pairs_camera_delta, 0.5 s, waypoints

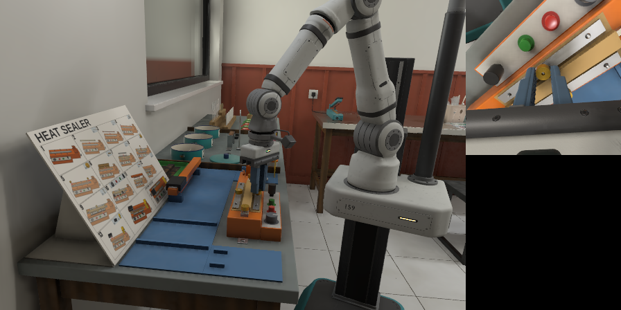R 67 87 888, -4 96 27, -66 18 -73, 19. Base. Camera 1201, 3 -96 -27

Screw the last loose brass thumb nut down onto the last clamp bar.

position x=+2 y=+0 z=+0 rotation rx=-2.8 ry=+62.8 rz=+17.1 grip=-18 | base forward=+0 left=+0 turn_left=+0.0
